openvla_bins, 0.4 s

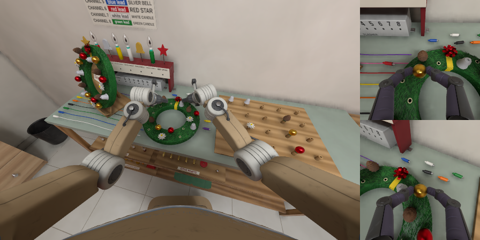R 61 -116 694, -15 -8 99, 98 -17 14, 24, tips 0 -20 145, 0 21 146. L -117 -111 693, 12 -9 99, 99 13 -11, 24, tips 0 19 145, 0 -21 146. Base. Head 0 50. Camera 541, 0 -64 -77

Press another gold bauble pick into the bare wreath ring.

128 131 132 128 128 128 19 128 128 128 128 128 128 128 131 131 128 128 128 18 128 128 128 128 128 128 128 128 128 128 128
